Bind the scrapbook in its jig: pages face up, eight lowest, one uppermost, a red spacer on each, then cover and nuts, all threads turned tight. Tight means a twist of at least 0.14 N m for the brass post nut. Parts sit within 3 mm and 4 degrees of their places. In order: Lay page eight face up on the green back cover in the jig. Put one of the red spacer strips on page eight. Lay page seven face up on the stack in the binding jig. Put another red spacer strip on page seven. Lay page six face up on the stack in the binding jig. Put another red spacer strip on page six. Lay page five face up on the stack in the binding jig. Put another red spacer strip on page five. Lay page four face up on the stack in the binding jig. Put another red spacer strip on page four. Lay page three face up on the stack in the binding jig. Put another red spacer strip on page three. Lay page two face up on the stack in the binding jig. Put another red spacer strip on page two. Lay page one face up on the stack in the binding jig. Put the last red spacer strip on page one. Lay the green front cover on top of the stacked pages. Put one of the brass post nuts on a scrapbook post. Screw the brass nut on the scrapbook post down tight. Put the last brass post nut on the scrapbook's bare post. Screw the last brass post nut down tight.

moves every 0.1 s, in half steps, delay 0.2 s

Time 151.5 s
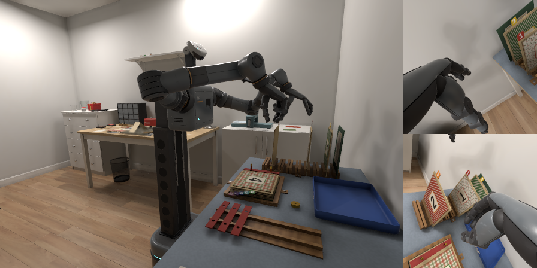C511 R574523449495600499600505507017t517530624i525563624m506563625r487540566e466493427 L627526523500600499411501546096t517513622i529394623m506393625r482393621e589526612

R605504516500530496500e609522511
R607506515500528496500
R608506514498528496500
R608508514498530496500
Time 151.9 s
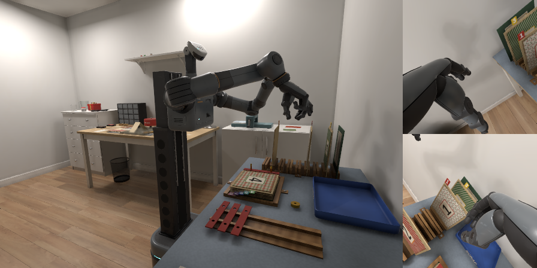C511 R596522452497600499599503485017t517530624i525563624m506563625r487540566e490498429 L627527523500600499411501546096t517513622i529394623m506393625r482393621e589526612

R604508514500530496500
R601506513500528496500
R594506512500526496500
R573506510498520496500
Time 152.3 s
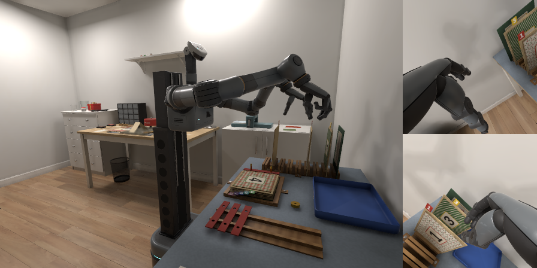C511 R619523455499600500593501464016t517530624i525563624m506563625r487540566e512499439 L627526523500600499411501546096t517513622i529394623m506393625r482393621e589526612

R546506506499512498500
R521502501
R504500498499502498500
hold
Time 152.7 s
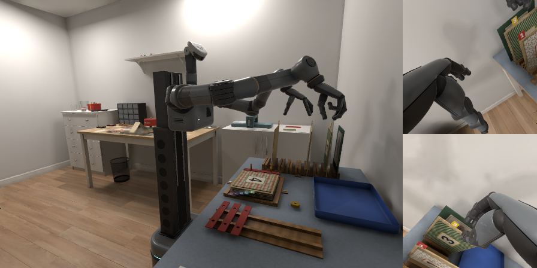C511 R630524456499600500589501455016t517530624i525563624m506563625r487540566e521498447 L627527524500600499411501546096t517513622i529394623m506393625r482393621e589526612

hold
R502514499
R501526497
R501536497502498499500e495512496
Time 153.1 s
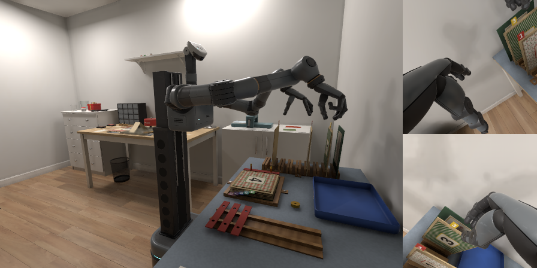C511 R630525456500600500589500454016t517530624i525563624m506563625r487540566e522499447 L627526523500600499411501546096t517513622i529394623m506393625r482393621e589526612

R499536498t500504500i500498500m500496500e492510493
R497534499t500506500i500496500m500494500
R496532500m500494500
R496526502t500505500i500496501m500494500
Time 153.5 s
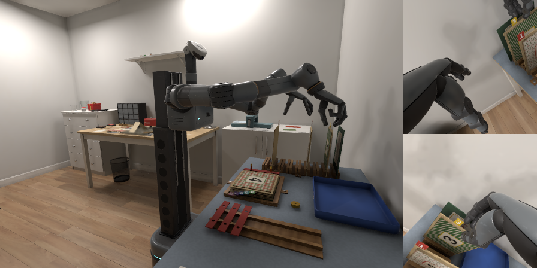C511 R630532455500600500589500455013t517532624i525562624m506561625r487540566e521501446 L627526523500600499411501546096t517513622i529394623m506393625r482393621e588526612

R496520502t500505500i500496501m500494500
R496514502t500505500i499495500
R496508502t500502499i500497499m500498499
Rt501511495i500495497m500494496r500500499
